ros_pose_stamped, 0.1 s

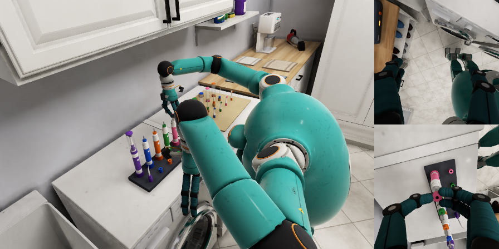R 490 -166 194, -4 5 -100, -86 51 6, 9, tips 0 -14 130, 12 11 130, -12 11 130. L 246 312 277, 0 1 -100, 0 -100 -1, 126, tips 0 75 145, 12 -74 147, -12 -74 147. Base. Camera 120 717 772, 27 -79 -55, -96 -27 -7
right_pose: {position: {x: 0.4897, y: -0.1663, z: 0.1941}, orientation: {x: 0.496, y: -0.868, z: -0.031, w: 0.004}}
right_gripper: {position: 0.0086}
right_thumb: {thumb_x: 0.0000, thumb_y: -0.0145, thumb_z: 0.1303}
right_index: {index_x: 0.0115, index_y: 0.0112, index_z: 0.1302}
right_middle: {middle_x: -0.0115, middle_y: 0.0113, middle_z: 0.1304}
left_pose: {position: {x: 0.2458, y: 0.3121, z: 0.2771}, orientation: {x: -1.000, y: -0.001, z: 0.000, w: 0.005}}
left_gripper: {position: 0.1261}
left_thumb: {thumb_x: 0.0000, thumb_y: 0.0751, thumb_z: 0.1454}
left_index: {index_x: 0.0115, index_y: -0.0741, index_z: 0.1465}
left_middle: {middle_x: -0.0115, middle_y: -0.0741, middle_z: 0.1465}
base: {forward: 0.0000, left: 0.0000, turn_left: 0.000}

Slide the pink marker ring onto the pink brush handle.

right_pose: {position: {x: 0.4897, y: -0.1663, z: 0.1821}, orientation: {x: 0.496, y: -0.868, z: -0.031, w: 0.004}}
right_gripper: {position: 0.0000}
right_thumb: {thumb_x: 0.0000, thumb_y: -0.0122, thumb_z: 0.1296}
right_index: {index_x: 0.0115, index_y: 0.0085, index_z: 0.1289}
right_middle: {middle_x: -0.0115, middle_y: 0.0085, middle_z: 0.1290}
base: {forward: 0.0000, left: -0.0001, turn_left: 0.000}
